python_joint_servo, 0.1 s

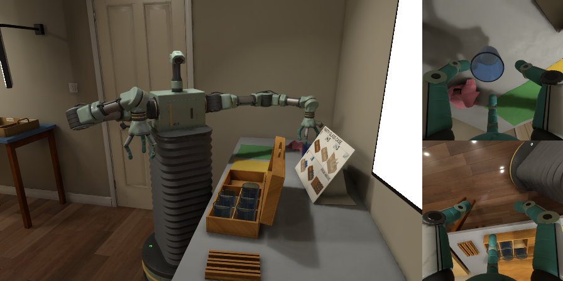R joints 95 60 -73 120 -128 136 91, 400 -298 259, 1 0 -100, -17 99 0, 86, tips 0 -51 146, 44 25 146, -44 26 146. L joints 102 93 -105 55 -122 106 -123, 256 775 126, 0 -1 -100, 62 -79 1, 90, tips 0 53 146, 46 -26 146, -46 -26 147. Torso joints 377. Base. Camera 1571 -531 670, -86 41 -29, 43 90 -1
right.servo_j([1.659, 1.049, -1.277, 2.091, -2.236, 2.370, 1.595])
right.gripper.move(0.086)
right.move_thumb(0.000, -0.051, 0.146)
right.move_index(0.044, 0.025, 0.146)
right.move_middle(-0.044, 0.026, 0.146)
left.servo_j([1.784, 1.625, -1.828, 0.968, -2.131, 1.854, -2.151])
left.gripper.move(0.090)
left.move_thumb(0.000, 0.053, 0.146)
left.move_index(0.046, -0.026, 0.146)
left.move_middle(-0.046, -0.026, 0.147)
torso.move(0.377)
base.move(0.000, 0.000, 0.000)

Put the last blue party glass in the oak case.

right.servo_j([1.660, 1.050, -1.276, 2.092, -2.236, 2.370, 1.595])
right.move_index(0.045, 0.025, 0.147)
right.move_middle(-0.045, 0.026, 0.146)
left.servo_j([1.726, 1.575, -1.894, 0.854, -1.990, 1.734, -2.151])
left.move_middle(-0.046, -0.027, 0.147)
